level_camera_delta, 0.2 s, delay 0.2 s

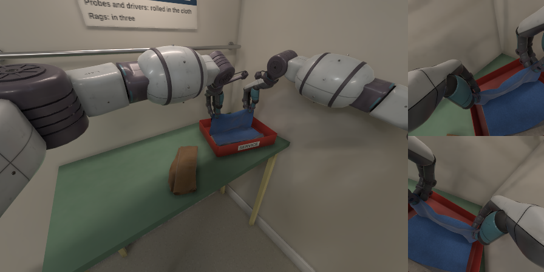R 230 305 722, -3 100 -2, -33 1 95, 1, tips 22 49 152, 29 69 153, 6 72 153. L 57 305 662, 12 99 3, 33 -1 -95, 1, tips 22 -49 152, 29 -69 153, 6 -72 153. Base. Head -17 33. Camera 438, 0 54 84, 100 0 0

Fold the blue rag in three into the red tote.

R507518478504499502499t500502499i500498499m500500500 L508517478504500502499t500499499i500501500m500500500 B500500500
